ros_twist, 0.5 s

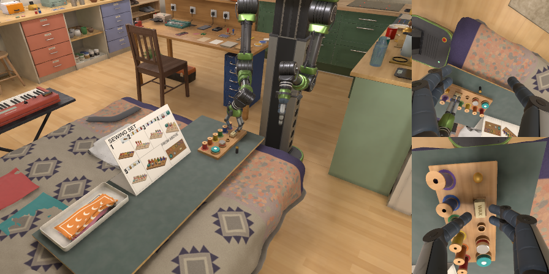R 497 -48 77, 0 2 -100, 0 100 2, 30, tips 0 -24 145, 12 23 146, -12 22 146. L 517 230 257, 1 0 -100, 94 34 1, 100, tips 0 59 146, 12 -58 146, -12 -58 146. Base. Camera 1828 671 1042, -68 -47 -56, -56 83 -1

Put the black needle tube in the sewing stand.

right_twist: {linear: {x: 0.041, y: 0.038, z: 0.025}, angular: {x: 0.00, y: 0.00, z: 0.26}}
right_gripper: {position: 0.034}
right_thumb: {thumb_x: 0.000, thumb_y: -0.005, thumb_z: 0.000}
right_index: {index_x: 0.000, index_y: 0.004, index_z: 0.000}
right_middle: {middle_x: 0.000, middle_y: 0.007, middle_z: 0.000}
left_twist: {linear: {x: 0.000, y: 0.000, z: 0.000}, angular: {x: 0.00, y: 0.00, z: 0.00}}
left_gripper: {position: 0.100}
left_thumb: {thumb_x: 0.000, thumb_y: 0.000, thumb_z: 0.000}
left_index: {index_x: 0.000, index_y: 0.000, index_z: 0.000}
left_middle: {middle_x: 0.000, middle_y: 0.000, middle_z: 0.000}
cmd_vel: {linear: {x: 0.000, y: 0.000}, angular: {z: 0.000}}
